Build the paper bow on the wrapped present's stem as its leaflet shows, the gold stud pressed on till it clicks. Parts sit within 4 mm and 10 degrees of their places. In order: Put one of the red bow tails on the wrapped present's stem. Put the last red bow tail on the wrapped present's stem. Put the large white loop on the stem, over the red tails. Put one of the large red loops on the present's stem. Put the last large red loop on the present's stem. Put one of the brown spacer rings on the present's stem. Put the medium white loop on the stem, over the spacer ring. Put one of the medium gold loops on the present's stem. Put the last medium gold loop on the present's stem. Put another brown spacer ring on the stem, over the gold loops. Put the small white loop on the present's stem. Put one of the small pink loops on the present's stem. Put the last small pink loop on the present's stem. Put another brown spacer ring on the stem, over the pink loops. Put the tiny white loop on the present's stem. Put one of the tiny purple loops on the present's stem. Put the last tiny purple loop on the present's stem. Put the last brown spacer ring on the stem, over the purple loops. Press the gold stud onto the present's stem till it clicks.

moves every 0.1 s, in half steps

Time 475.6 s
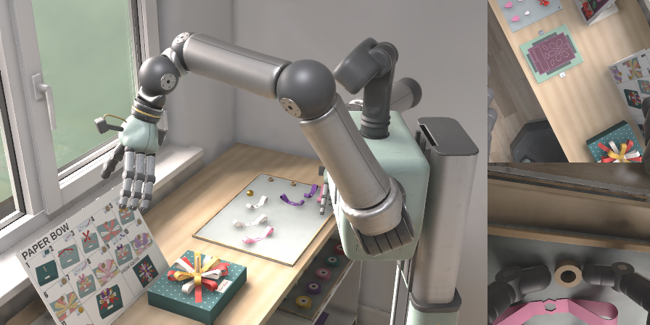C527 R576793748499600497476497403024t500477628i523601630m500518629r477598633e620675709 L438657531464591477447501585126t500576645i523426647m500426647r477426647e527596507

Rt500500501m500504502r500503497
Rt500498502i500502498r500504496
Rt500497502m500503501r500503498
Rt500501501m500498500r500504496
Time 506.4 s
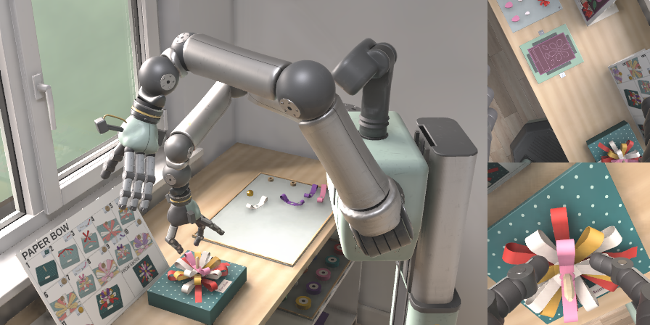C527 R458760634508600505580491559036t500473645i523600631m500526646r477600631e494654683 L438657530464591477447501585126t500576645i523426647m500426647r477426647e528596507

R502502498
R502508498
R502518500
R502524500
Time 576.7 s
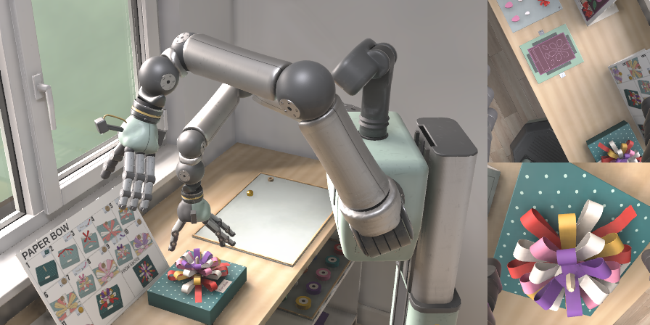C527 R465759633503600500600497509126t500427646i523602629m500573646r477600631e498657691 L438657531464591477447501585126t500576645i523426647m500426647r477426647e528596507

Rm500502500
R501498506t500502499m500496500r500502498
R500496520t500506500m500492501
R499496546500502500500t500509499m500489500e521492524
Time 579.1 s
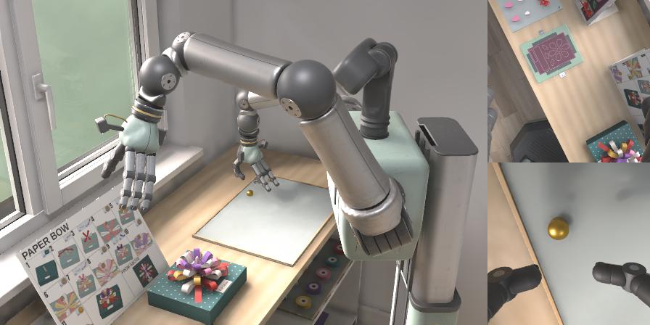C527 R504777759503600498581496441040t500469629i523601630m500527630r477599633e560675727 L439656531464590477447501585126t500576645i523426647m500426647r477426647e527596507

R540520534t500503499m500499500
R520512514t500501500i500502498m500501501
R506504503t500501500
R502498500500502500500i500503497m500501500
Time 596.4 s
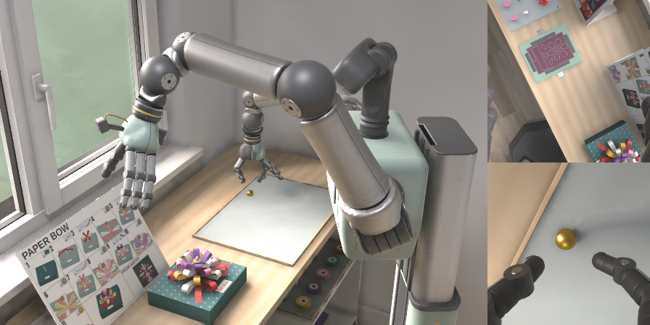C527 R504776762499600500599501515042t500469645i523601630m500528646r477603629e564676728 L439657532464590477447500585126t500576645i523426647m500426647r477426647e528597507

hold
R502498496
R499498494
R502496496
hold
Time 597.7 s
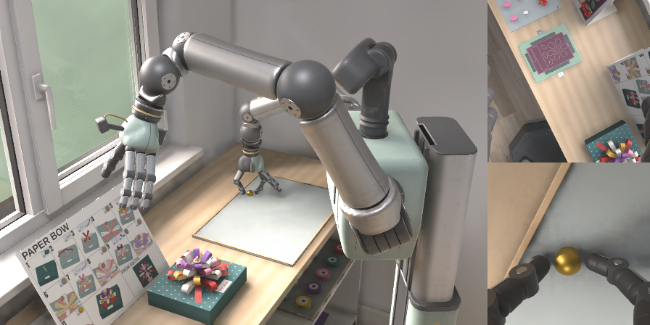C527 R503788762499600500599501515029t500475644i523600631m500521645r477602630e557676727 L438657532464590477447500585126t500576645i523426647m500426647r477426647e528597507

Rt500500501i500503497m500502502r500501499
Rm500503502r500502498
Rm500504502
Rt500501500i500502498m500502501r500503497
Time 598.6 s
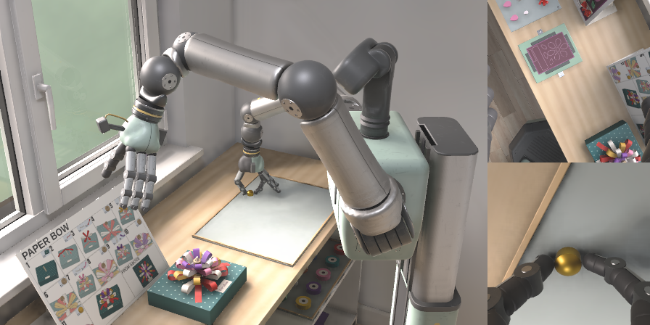C527 R503788762499600500599501515024t500478645i523599632m500520646r477599633e558676727 L439657531464590477447500585126t500576645i523426647m500426647r477426647e528597507

Rt500506500
Rt500506499m500496500
R502506498t500505498m500495498
Rt500512495i500500499m500482493r500501499
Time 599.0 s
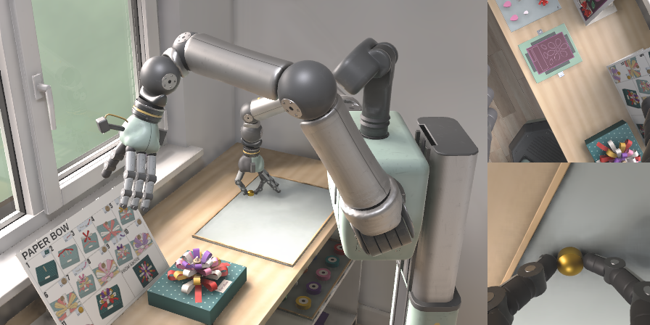C527 R503788762499600500599501515021t500481645i523599632m500520646r477599633e557676727 L439657531464590477447500585126t500576645i523426647m500426647r477426647e528597508

Rt500519491i500497502m500471487r500498501
Rt500520491i500495504m500469486r500495504
Ri500495503r500495504
Ri500497502m500471486r500496503
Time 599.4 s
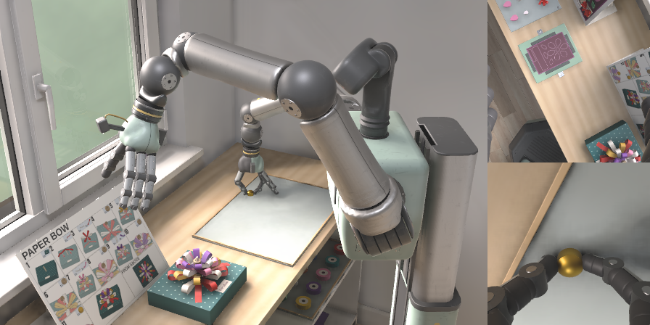C527 R503788762499600500599501515018t500483644i523590639m500518645r477592638e557676727 L439657531464590477447500585126t500576645i523426647m500426647r477426647e528597507

R504502498i500498501
R504488498
R500472496
R478450478t500517493i500503498m500474488r500498501
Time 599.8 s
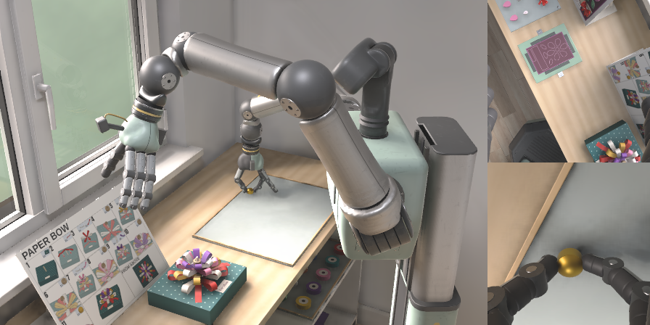C527 R502784761499600500599501515018t500483644i523585643m500518645r477590639e559676728 L438657532464590477447500585126t500576645i523426647m500426647r477426647e528597507

R455438455t500511496i500503498m500483494
R434444429t500509497m500485495
R420454410t500511496m500482493r500497502
R417464400500502500500t500510497m500483494r500496502
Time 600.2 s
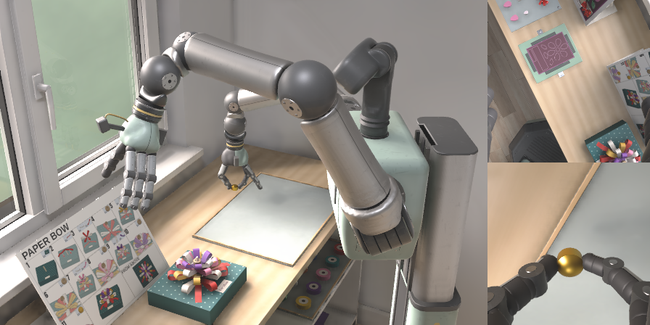C527 R486773745499600500599501515018t500482644i523585643m500518646r477587641e555674727 L439657531464590477447500585126t500576645i523426647m500426647r477426647e528597507

R424470396t500508497m500486495
R431474387t500510497m500484495
R441476384500502500500t500509497m500486495r500497501
R449472381t500510496m500484494r500496502
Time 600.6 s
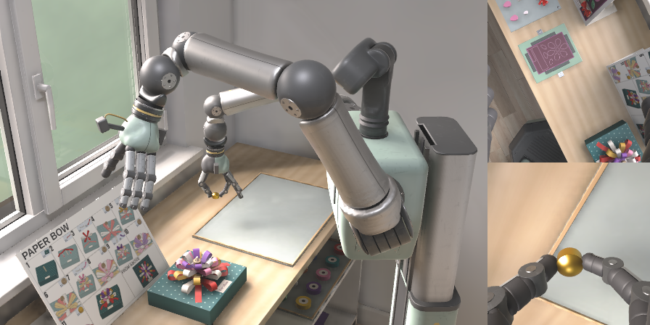C527 R472768721498600501599502513019t500482645i523585643m500518646r477583643e544671725 L439657532464590477447500585126t500576645i523426647m500426647r477426647e528597507

R455466378500502502500r500496502
R463464377t500512495i500504497m500481492r500496502
R468462375498502500500t500510496m500484494
R478466374t500512496m500481493
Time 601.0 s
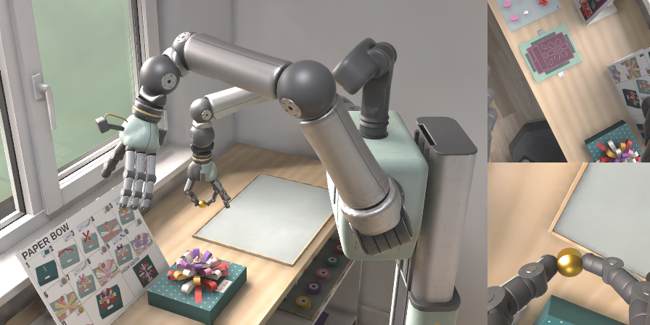C527 R464761694497600501599503511018t500482645i523584643m500518646r477579645e533668721 L439657532464590477447500585126t500576645i523426647m500426647r477426647e528597507

R484472369500502500500t500514495m500478491e432472463
R490478368500502500500t500516494m500475489e427466456
R494478370t500518492m500473487e431468453
R501482363498502500500t500520491m500470485e427462443
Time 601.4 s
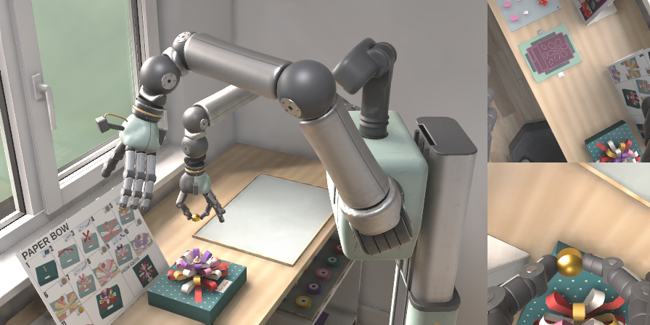C527 R461756666497600502599503510018t500482645i523584643m500518646r477578645e518662712 L439657532464590477447500585126t500576645i523426647m500426647r477426647e528596507

R506484369i500505497e429464437
R510486370500502500500e428476429
R516490370
R519494375
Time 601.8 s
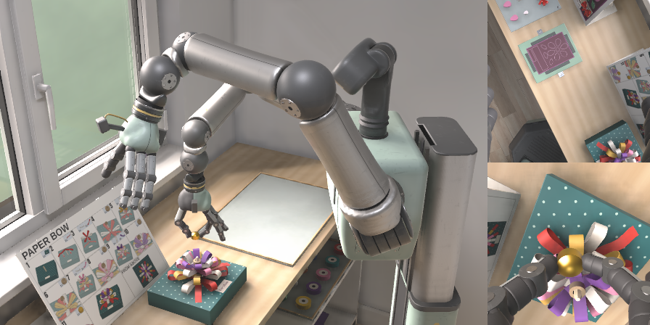C527 R464754638496600502600503509018t500483644i523588641m500518646r477578645e503656697 L439657532464590477447500585126t500576645i523426647m500426647r477426647e528597507

R518498391e448476425
R516504426e463478440
R509506457t500517493m500473487r500499500e478494464
R506506483t500516493m500475488
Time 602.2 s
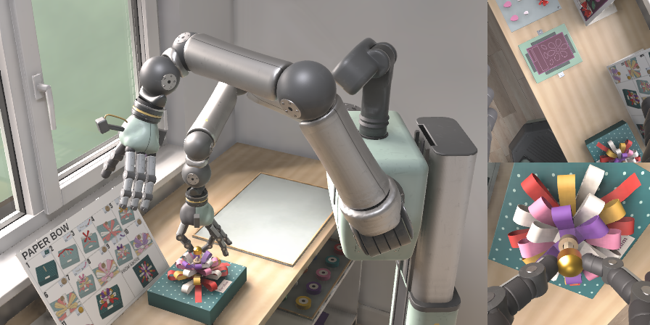C527 R466755623496600502600504509018t500483644i523589640m500518646r477577645e494653685 L439657531464590477447500585126t500576645i523426647m500426647r477426647e528596507

Rt500509497i500499500m500484494r500498500
Rt500508497m500486495r500499500
R500498500
Ri500503498r500501500
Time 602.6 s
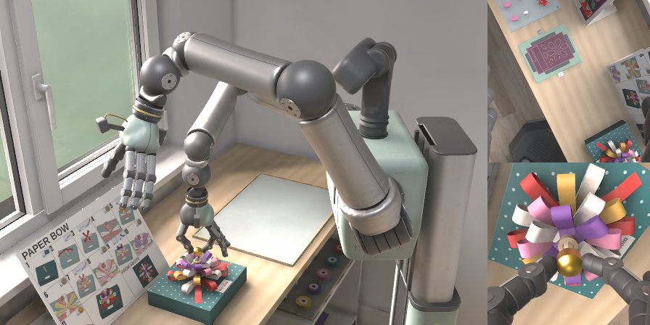C527 R466756624496600502600504509019t500482645i523584643m500518646r477576645e494653685 L439657532464590477447500585126t500576645i523426647m500426647r477426647e528596507

R500502500494500497500
R498504502487500495500
R498506504485500496500
R499506506488500497500
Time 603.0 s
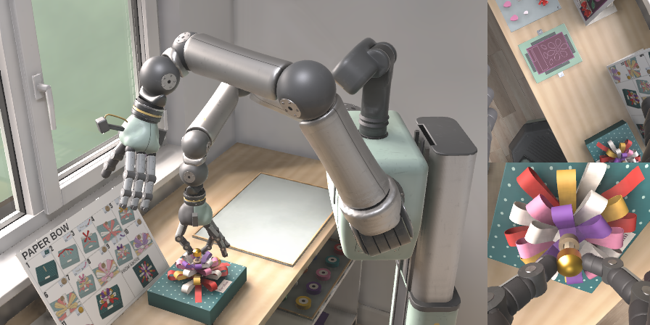C527 R465757624500600493600501509019t500482645i523585643m500518646r477577645e496656689 L439657531464590477447500585126t500576645i523426647m500426647r477426647e528596507

R498508502492500499500
R500512500
R502512498
R502510498
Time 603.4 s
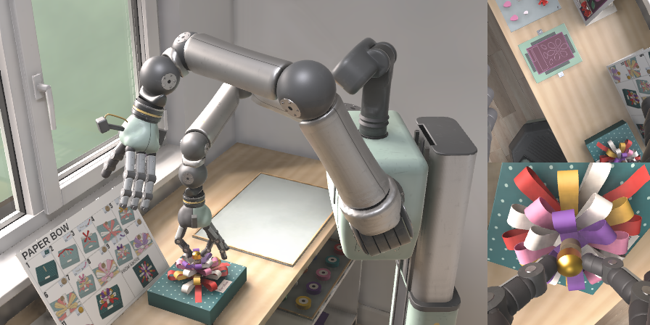C527 R465760624500600491600501508019t500482645i523585642m500518646r477577645e497658691 L439657531464590477447500585126t500576645i523426647m500426647r477426647e528596507

R502508500
R502508500
R502508500
R500510500t500511496m500482493r500501500
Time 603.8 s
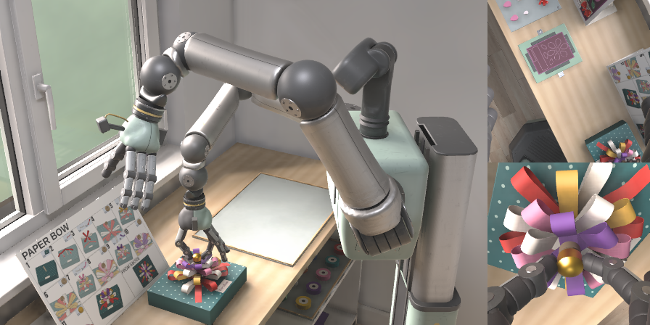C527 R465761624500600491600501509018t500482644i523585642m500518646r477577645e497659691 L439656531464590477447500585126t500576645i523426647m500426647r477426647e528596507

R500512500t500512495m500479491
R502512500t500514495m500476490
R502514502t500515494m500474488
R500516502t500517493m500472486
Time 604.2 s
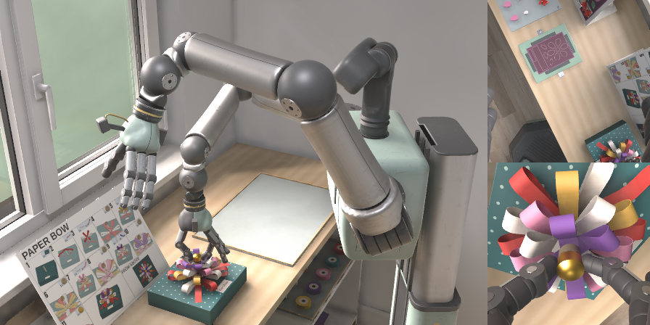C527 R465762624500600491600501509016t500483644i523585642m500517645r477578645e497660691 L439657531464590477447500585126t500576645i523426647m500426647r477426647e528596507

R500516500t500518493m500471486
R500516500
hold
hold
hold
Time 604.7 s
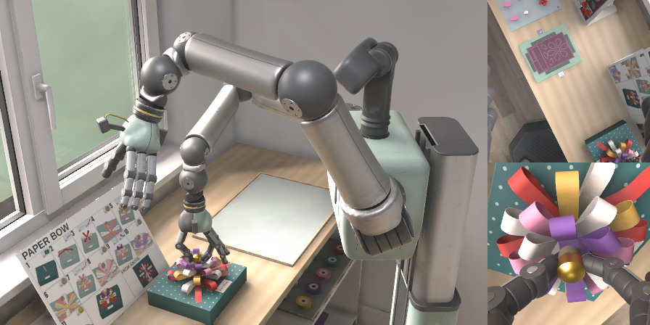C527 R465763624500600491600501509016t500484644i523585642m500517645r477578645e496660690 L439657531464590477447500585126t500576645i523426647m500426647r477426647e528596507

R502506502
R502502502
R500498500
R500494500
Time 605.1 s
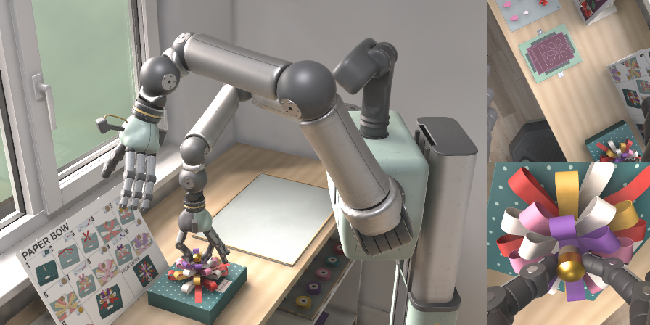C527 R465763624500600491600501509016t500484644i523585642m500517645r477578645e496660690 L439657531464590477447500585126t500576645i523426647m500426647r477426647e528597507

R500490500
R500488500
hold
R500490500
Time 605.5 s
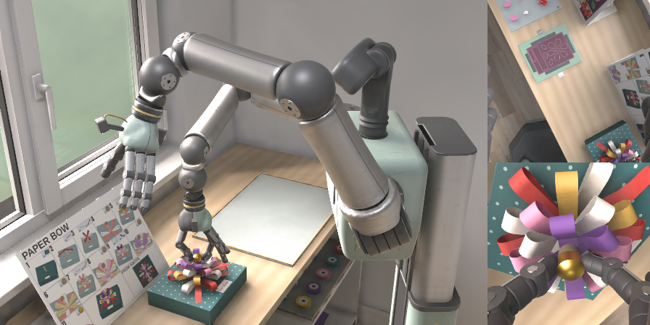C527 R465762624500600491600500509016t500483645i523586642m500517645r477578645e497660691 L438657531464590477447500585126t500576645i523426647m500426647r477426647e528596507

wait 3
R500494500t500510496i500502499m500484494
R500496500t500501500i500501500m500499500
R500496500t500499500m500501500
hold
Rt500499499m500500499
Rt500498499i500502499m500500499r500502499
Rt500497500
R502496500t500498500
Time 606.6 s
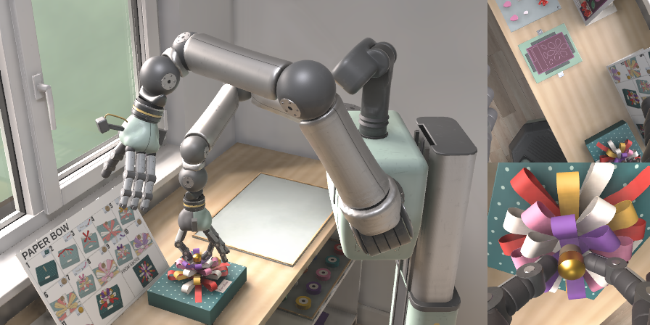C527 R465762624500600491600501508022t500481644i523586642m500521646r477579645e497660691 L439657531464590477447500585126t500576645i523426647m500426647r477426647e528596507

R502486500
R504474500500502500500
R515460506502510500500
R528456517504524498500t500499500i500503498r500504498e518474516
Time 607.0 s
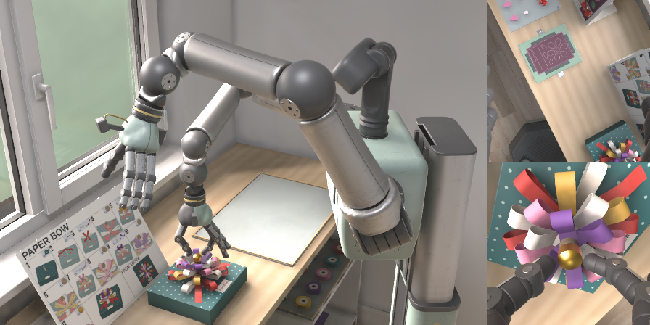C527 R466757625500600491600501505023t500479645i523587641m500520645r477580644e498657692 L438657531464590477447500585126t500576645i523426647m500426647r477426647e528596507

R539478526504548496500t500498500i500508495m500500501r500513492e520488520
R546508531506570495500i500507495r500516490
R548528535507578493500i500506496r500513491
R546534531507578493500i500510492r500511492
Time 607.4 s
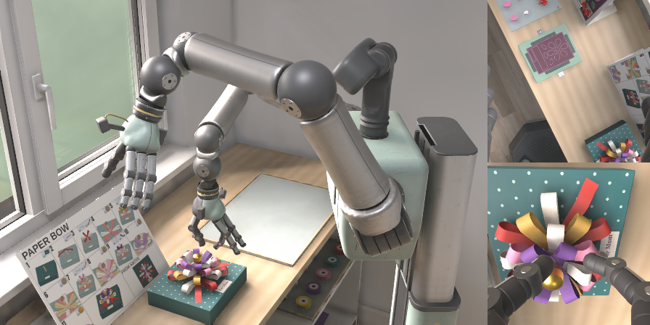C527 R475757632499600495591499459025t500478645i523593638m500521646r477594636e503658698 L439656531464590477447500585126t500576645i523426647m500426647r477426647e528596507

R537536526505572493500r500508494
R532538519503564494500i500507494e505524510
R521530512502540496500m500501500r500502498
R513526507502520498500i500502498
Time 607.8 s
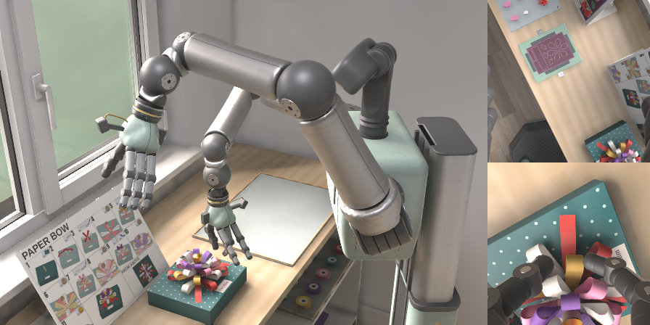C527 R482765636501600498565497424025t500477645i523601630m500520646r477602630e504663701 L439657532464590477447500585126t500576645i523426647m500426647r477426647e528597507

R504532504r500501499
R502540500r500503497
R502538498500500500500i500502498
R500528500r500503497
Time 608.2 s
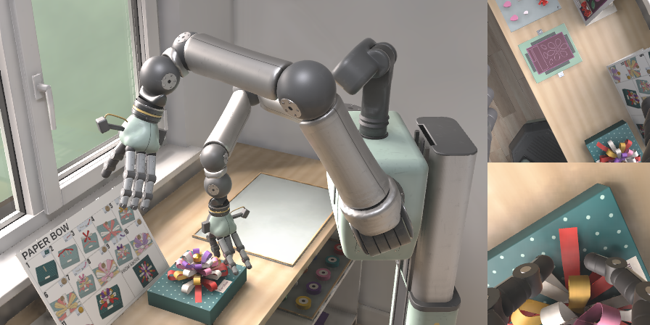C527 R482773637502600498562497422026t500477645i523601631m500521646r477601631e503668700 L439657531464590477447500585126t500576645i523426647m500426647r477426647e528597507

R502518500
R502510498i500503497
R504502496500504500500
R505500493500510500500
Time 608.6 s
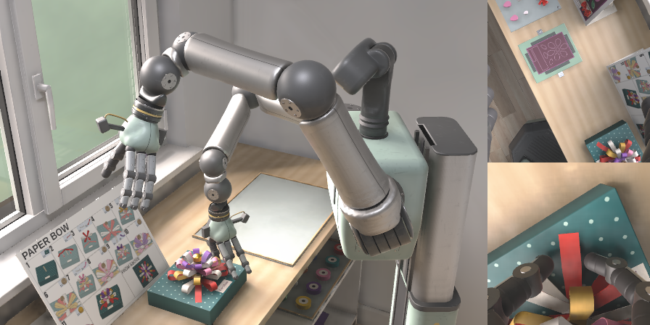C527 R482776637502600498561497421026t500477645i523601631m500521646r477600631e503670699 L439657532464590477447500585126t500576645i523426647m500426647r477426647e528597507

R507498491500512500500
R507498493500510500500
R504496500500502500500
R498492504500494500500
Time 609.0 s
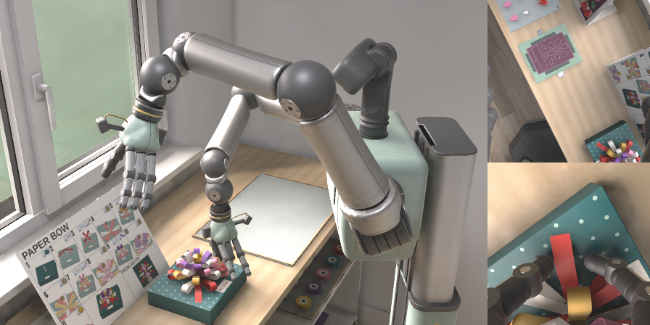C527 R483776636502600498557497418026t500477645i523601631m500521646r477600631e503670699 L439657531464590477447500585126t500576645i523426647m500426647r477426647e528597507

R498482502500492500500
R502472500e502480502
R502478500
hold
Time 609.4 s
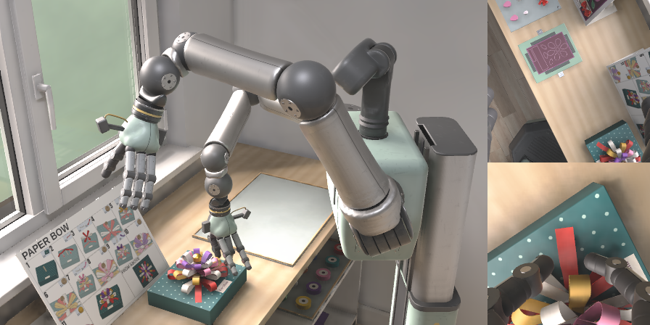C527 R483772636502600498559497420026t500477645i523601631m500521646r477600631e503667700 L439657531464590477447500585126t500576645i523426647m500426647r477426647e528597508

R502498498
hold
R502496498t500497500m500502500
R502486500t500494500m500506500
R502470504t500493500m500506500
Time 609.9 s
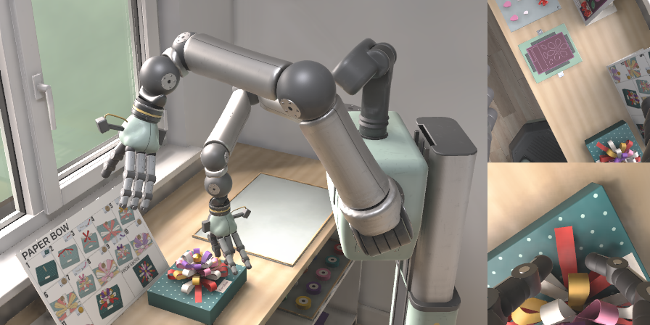C527 R483770636502600498559497420030t500475645i523601631m500523646r477600631e503666700 L438657531464590477447500585126t500576645i523426647m500426647r477426647e528597508

R506450521
R513436543
R522430572m500501500
R532434593e596480570
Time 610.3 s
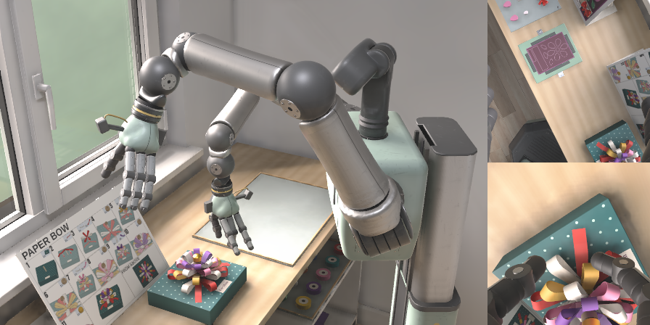C527 R485758646502600498559497420039t500470645i523601631m500527646r477600631e514661709 L438657531464590477447500585126t500576645i523426647m500426647r477426647e528597507

R543442602500500500500e612482568
R549448597e615494560
R542462570
R529476545502500500500
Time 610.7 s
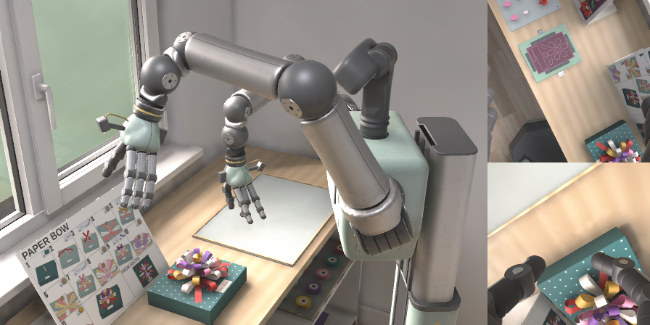C527 R494747665502600497559496420040t500470645i523601631m500528646r477600631e538661722 L439656532464590477447500585126t500576645i523426647m500426647r477426647e528597508

R524482536e544500513
R524482532e541486510
R523484526e535484506
R520488522e529488505
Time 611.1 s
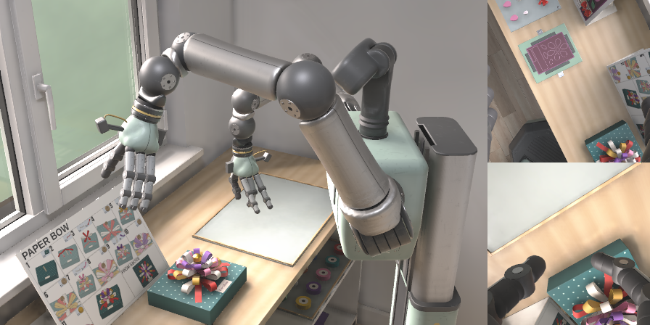C527 R498744672502600497559497419040t500470645i523601631m500528646r477600631e548660725 L438657531464590477447500585126t500576645i523426647m500426647r477426647e528597507

R513492513e516488502
hold
hold
hold
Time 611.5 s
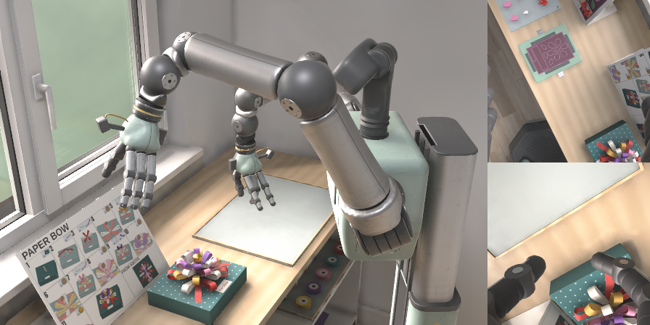C527 R500743675502600498559497419040t500470645i523601631m500528646r477600631e551659725 L439657532464590477447500585126t500576645i523426647m500426647r477426647e528597508

hold
hold
hold
hold
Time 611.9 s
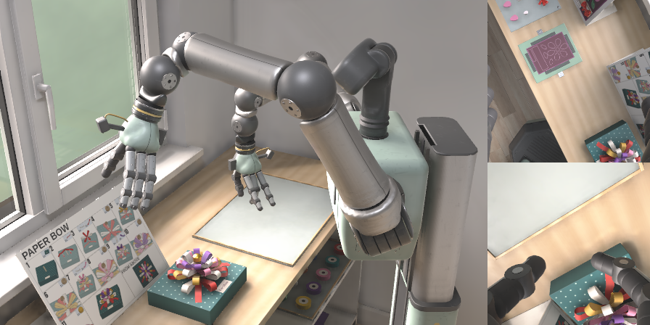C527 R500743675502600498559497419040t500470645i523601631m500528646r477600631e551659725 L439657532464590477447500585126t500576645i523426647m500426647r477426647e528597508

hold
hold
hold
hold
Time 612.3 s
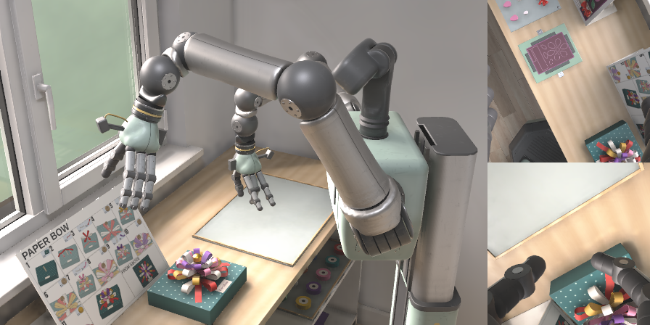C527 R500743675502600498559497419040t500470645i523601631m500528646r477600631e551659725 L439657532464590477447500585126t500576645i523426647m500426647r477426647e528597508

hold
hold
hold
hold
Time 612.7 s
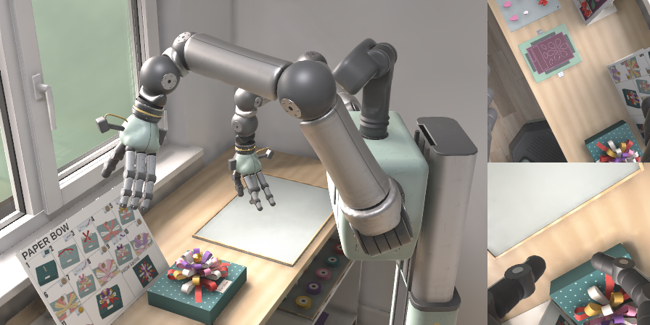C527 R500743675502600498559497419040t500470645i523601631m500528646r477600631e551659725 L439657532464590477447500585126t500576645i523426647m500426647r477426647e528597508

done
